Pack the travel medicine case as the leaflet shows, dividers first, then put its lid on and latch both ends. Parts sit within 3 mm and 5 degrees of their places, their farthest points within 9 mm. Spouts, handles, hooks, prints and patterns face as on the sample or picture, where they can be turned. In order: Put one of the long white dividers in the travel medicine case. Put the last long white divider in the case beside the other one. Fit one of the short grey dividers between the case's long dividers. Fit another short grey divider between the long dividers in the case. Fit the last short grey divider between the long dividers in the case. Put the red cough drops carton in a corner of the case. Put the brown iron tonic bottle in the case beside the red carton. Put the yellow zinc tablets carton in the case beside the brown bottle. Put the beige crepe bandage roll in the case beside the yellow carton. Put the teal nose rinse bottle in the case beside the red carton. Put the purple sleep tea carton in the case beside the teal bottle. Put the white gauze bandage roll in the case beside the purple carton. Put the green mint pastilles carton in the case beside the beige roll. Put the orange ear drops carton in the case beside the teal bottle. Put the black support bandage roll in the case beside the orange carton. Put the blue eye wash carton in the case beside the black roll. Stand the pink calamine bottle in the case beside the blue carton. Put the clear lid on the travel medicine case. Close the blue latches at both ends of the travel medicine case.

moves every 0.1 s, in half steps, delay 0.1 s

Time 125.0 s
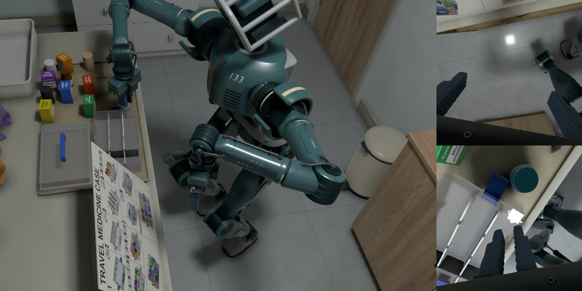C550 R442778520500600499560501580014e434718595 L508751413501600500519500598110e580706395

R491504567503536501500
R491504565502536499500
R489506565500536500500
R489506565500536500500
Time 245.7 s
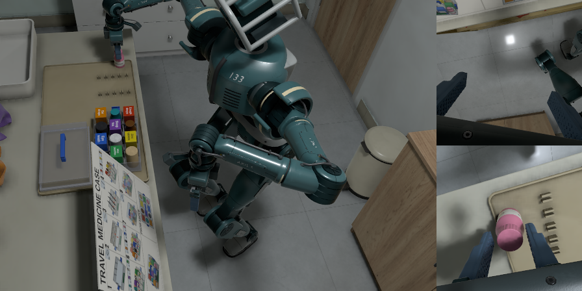C550 R422787595500600499518499402044e484735637 L508751413501600500519500598110e580706395

R500498500500500500481
hold
R500500500
hold
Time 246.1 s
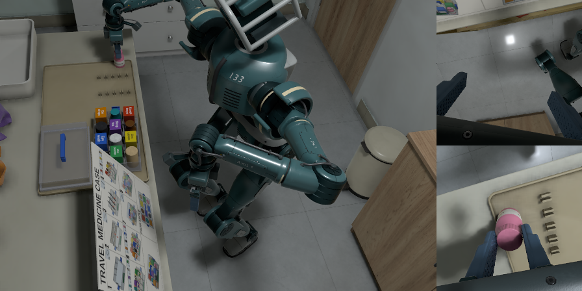C550 R422786595500600499518499402031e484735637 L508751413501600500519500598110e580706395

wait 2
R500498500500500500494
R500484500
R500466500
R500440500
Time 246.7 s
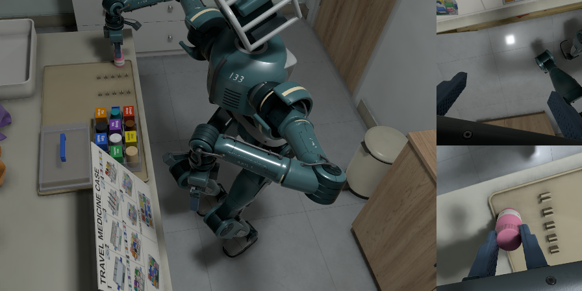C550 R422785595500600499518499402029e484735637 L508751413501600500519500598110e580706395

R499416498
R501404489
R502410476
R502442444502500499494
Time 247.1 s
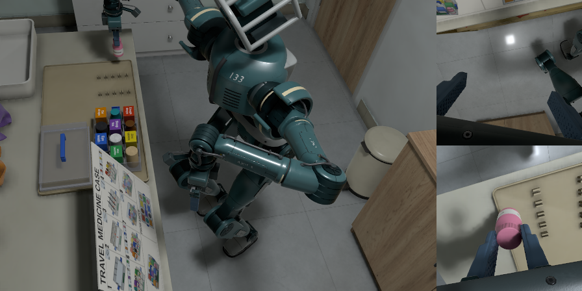C550 R422768594499600499518499402031e481733637 L508751413501600500519500598110e580706395

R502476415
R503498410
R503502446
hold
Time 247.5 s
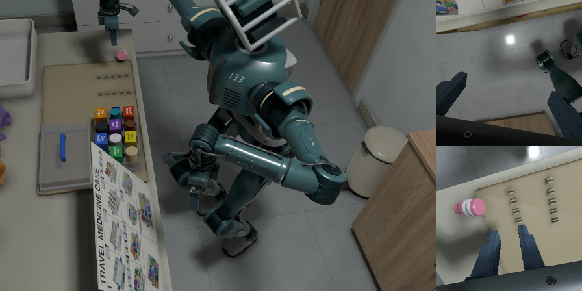C550 R423760579499600500518500402025e470730632 L508751413501600500519500598110e580706395

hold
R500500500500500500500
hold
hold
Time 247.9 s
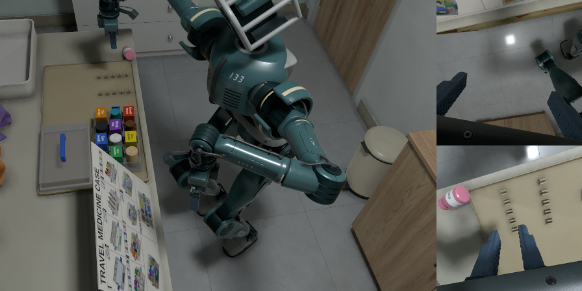C550 R423761577500600500518500402025e468729632 L508751413501600500519500598110e580706395

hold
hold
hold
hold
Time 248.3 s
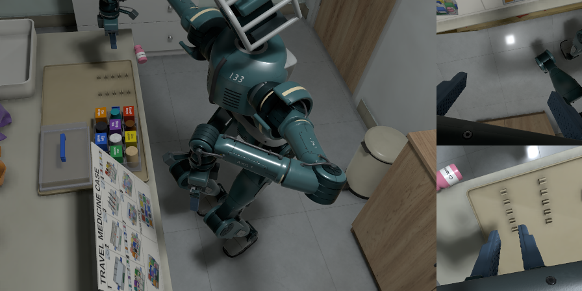C550 R423761576499600500518500402025e468729631 L508751413501600500519500598110e580706395

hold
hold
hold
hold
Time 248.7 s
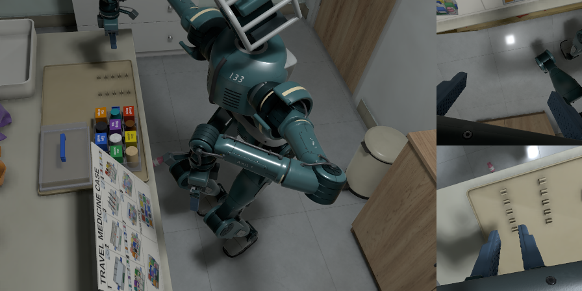C550 R423761577499600500518500402025e468729631 L508751413501600500519500598110e580706395

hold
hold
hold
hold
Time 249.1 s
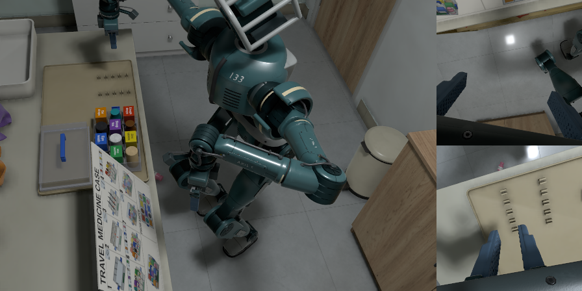C550 R423761577499600500518500402025e468729631 L508751413501600500519500598110e580706395

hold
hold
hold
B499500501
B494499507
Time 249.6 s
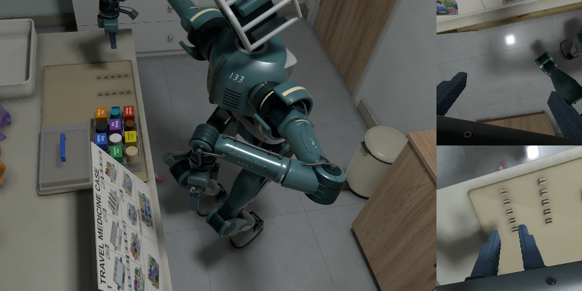C550 R423761577499600500518500402025e468729631 L508751413501600500519500598110e580706395

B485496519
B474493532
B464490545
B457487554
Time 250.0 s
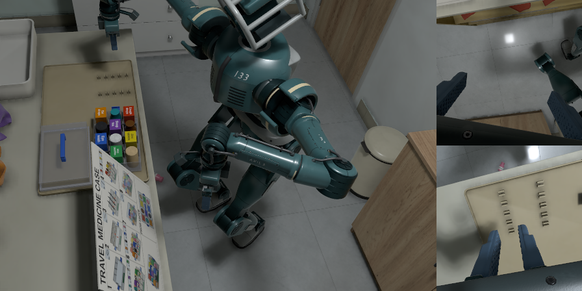C550 R424761574500600500523500403025e467729632 L518751416501600500513500599110e591706402

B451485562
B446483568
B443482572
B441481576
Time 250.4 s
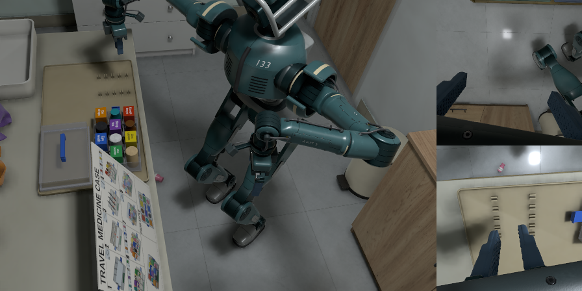C550 R430761569500600500541500409025e461729633 L551751430501600500495500600110e626706430

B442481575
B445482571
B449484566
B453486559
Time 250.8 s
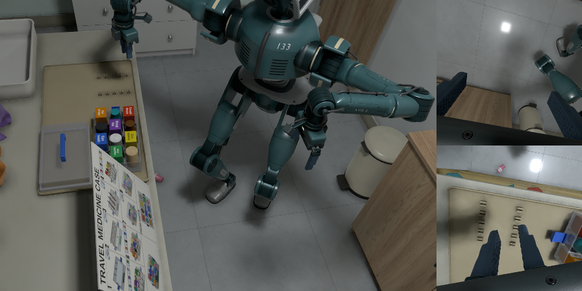C550 R438761563499600500560500420025e453729633 L588751456500600500472500596110e660706472

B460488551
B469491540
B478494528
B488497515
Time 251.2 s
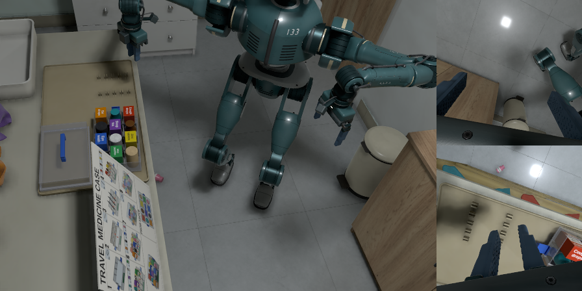C550 R444760561499600500572500431025e448729631 L609751479500600500457500590110e678706506

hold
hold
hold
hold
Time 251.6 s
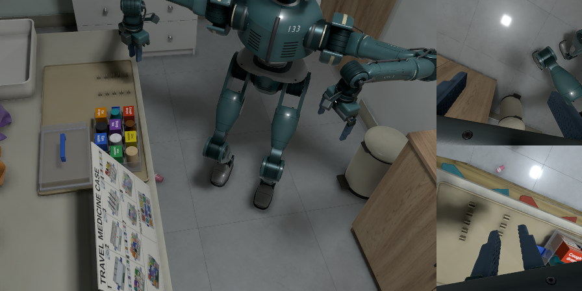C550 R445761560499600500574500433025e448729631 L612751482500600500455500589110e680706512

hold
R514506493500494500525
R533512484500486500500
R556518472500478500500
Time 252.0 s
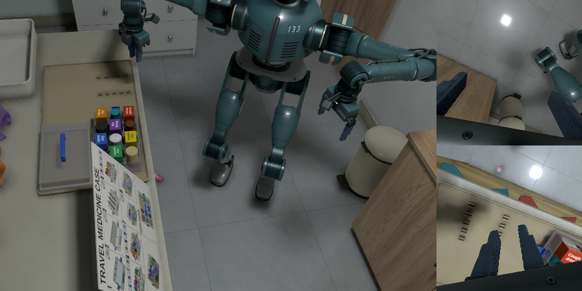C550 R446761559499600500575500434029e447729631 L612751482500600500455500589110e680706512

R576524463500470500500
R587528459500464500500
R591530458499464498500
R591530456499464498500
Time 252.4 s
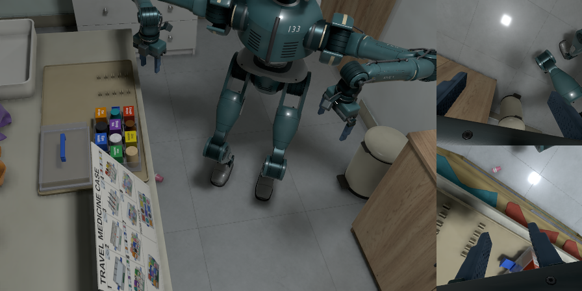C550 R462766552499600500588501452050e444727623 L612751482500600500455500589110e680706512

R589532457499462498500
R584536460499462498500
R579540464499462498500e495492417
R565548473500464500500
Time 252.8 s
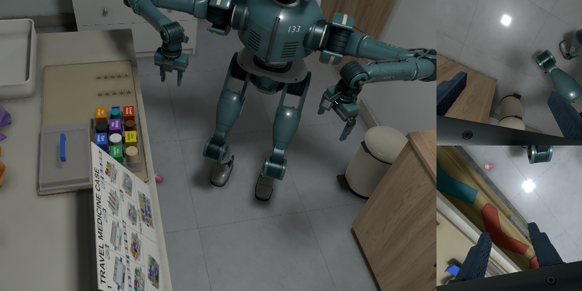C550 R481773543500600500598500479050e441726605 L612751482501600500455500589110e680706512

R552556480498464501500
R540570488499464498500
R528578497499464498500
R515588506499462498500
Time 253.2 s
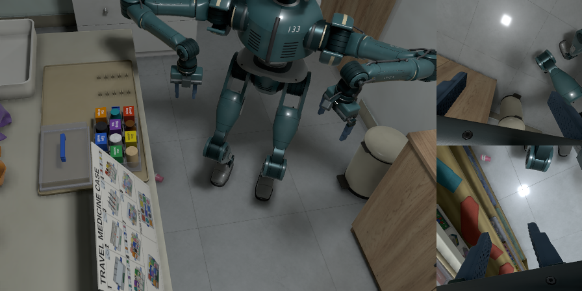C550 R493786538500600500600500506050e441727591 L612751482500600500455500589110e680706512

R504594511499464498500
R497600516498464501500
R491602518498464501500
R490604520500464500500e501526502
